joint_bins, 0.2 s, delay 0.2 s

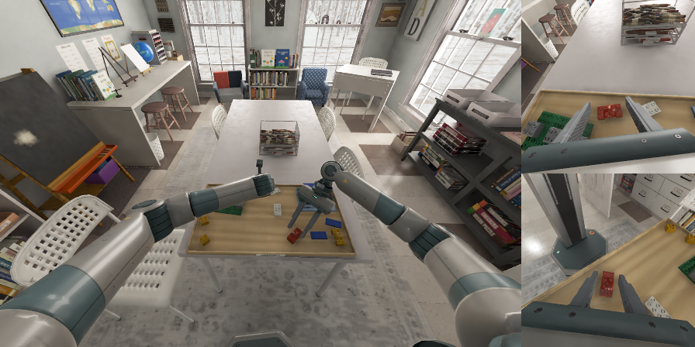R joints 40 38 -46 92 -87 97 -88, 500 -181 63, -40 49 -77, 77 63 0, 48. L joints 59 7 -82 82 -164 82 83, 743 -32 64, 68 8 -73, 11 -99 -1, 80. Torso joints 716. Base. Camera 139 -9 712, 73 -7 -68, -9 -100 0

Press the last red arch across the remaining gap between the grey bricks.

128 128 128 128 128 128 128 96 132 128 116 123 132 121 137 160 128 128 128 128
